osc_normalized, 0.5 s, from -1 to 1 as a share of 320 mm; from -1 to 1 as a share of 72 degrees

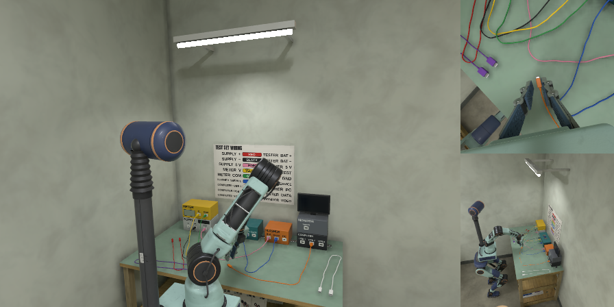R 455 77 804, 20 32 -93, 84 -54 0, 22. Base. Camera -753 -421 1510, 92 37 -15, 37 -93 -3

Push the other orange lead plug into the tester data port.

[0.004, 0.000, -0.120, 0.000, 0.000, -0.014, 0.68, 0.000, 0.000, 0.000]
